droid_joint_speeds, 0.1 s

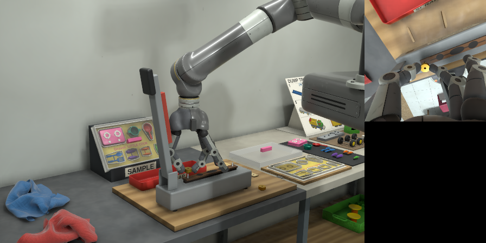R joints 7 77 61 105 115 -70 27, 463 332 129, 0 0 -100, -7 -100 0, 18, tips 0 -22 175, 30 99 174, 0 19 178, -30 102 174. Torso joints 951. Camera -691 689 543, 93 -27 -23, -28 -96 1

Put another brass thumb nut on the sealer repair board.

[0.26, -0.15, 0.10, 0.40, 0.03, 0.04, -0.18, 0.98, 0.000, 0.000, 0.000, 0.000, 0.000, 0.000, 0.000, 0.012, 0.001, 0.000, 0.000, 0.000, 0.001]
